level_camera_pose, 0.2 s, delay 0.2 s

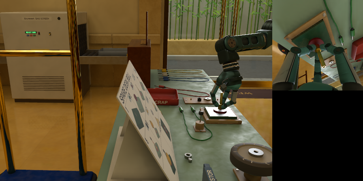R 352 381 1043, -13 96 24, -46 -28 85, 15, tips 0 -15 152, 14 8 153, -14 8 152. Base. Camera 1323, 0 29 96, 100 0 0
R588595511487596524454472585015t500500500i500500500m500500500 B500500500

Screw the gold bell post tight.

R588595511511596526537472588000t500509496i487492493m512493494
